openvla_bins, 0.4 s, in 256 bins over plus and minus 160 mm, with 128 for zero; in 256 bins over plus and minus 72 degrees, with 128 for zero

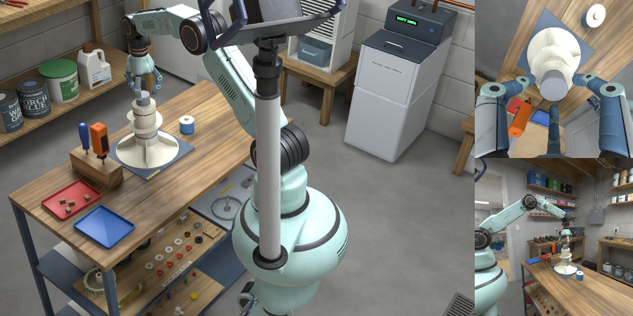R -324 -225 1871, -3 78 63, 84 37 -41, 68, tips 0 -42 146, 36 21 146, -36 21 146. Base. Camera 2045, 3 -78 -63

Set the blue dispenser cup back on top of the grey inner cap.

161 97 144 128 128 128 143 128 123 128 133 130 128 124 130 128 128 128 128
